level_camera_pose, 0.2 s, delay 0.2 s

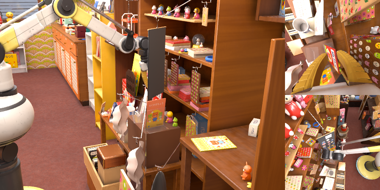R 68 485 1599, 25 96 8, 92 -27 29, 31. Camera 1295, 0 31 95, 100 0 0
R517621650525596508592473529031

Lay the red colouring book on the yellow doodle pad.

R512627648525596508592473529022
